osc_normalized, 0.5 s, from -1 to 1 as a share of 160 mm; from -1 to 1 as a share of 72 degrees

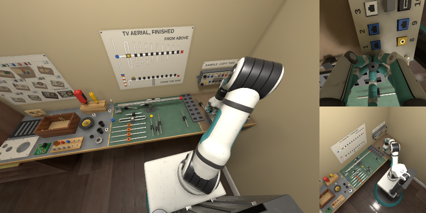R 433 -344 75, -3 4 -100, -41 91 5, 19, tips 0 -18 145, 17 -6 145, 11 14 145, -10 14 145, -16 -5 145. Base. Camera 17 167 758, 63 -14 -77, -23 -97 0

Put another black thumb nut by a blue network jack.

[-0.001, 0.004, -0.034, 0.000, 0.000, 0.000, 0.95, 0.000, 0.000, 0.000, 0.000, 0.000, 0.000, 0.000, 0.000, 0.000, 0.000, 0.000, 0.000, 0.000, 0.000, 0.000, 0.000, 0.000, 0.000]
